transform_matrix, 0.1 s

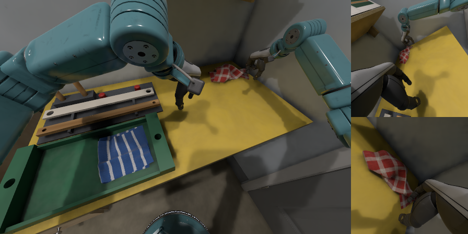R 748 -390 34, 3 -17 -99, 97 23 -1, 22, tips 15 21 124, 16 73 125, 6 43 74. L 498 -42 113, 0 0 -100, -80 60 0, 23, tips 15 -20 125, 15 -74 125, 7 -43 74. Base. Head -2 52. Camera 249 -3 353, 62 -2 -79, -4 -100 0
right matrix: -0.229 0.973 0.031 0.748 0.958 0.231 -0.167 -0.390 -0.170 -0.008 -0.985 0.034; gripper: 0.022; thumb: 0.015 0.021 0.124; index: 0.016 0.073 0.125; middle: 0.006 0.043 0.074
left matrix: -0.600 -0.800 0.002 0.498 -0.800 0.600 -0.002 -0.042 0.001 -0.002 -1.000 0.113; gripper: 0.023; thumb: 0.015 -0.020 0.125; index: 0.015 -0.074 0.125; middle: 0.007 -0.043 0.074
base: 0.000 0.000 0.000
head: -0.035 0.908

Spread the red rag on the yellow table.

right matrix: -0.228 0.973 0.039 0.761 0.958 0.231 -0.172 -0.394 -0.177 -0.002 -0.984 0.018; index: 0.016 0.074 0.125; middle: 0.006 0.044 0.074
left matrix: -0.600 -0.800 0.001 0.499 -0.800 0.600 -0.002 -0.042 0.001 -0.002 -1.000 0.113; index: 0.015 -0.074 0.126
head: -0.035 0.906
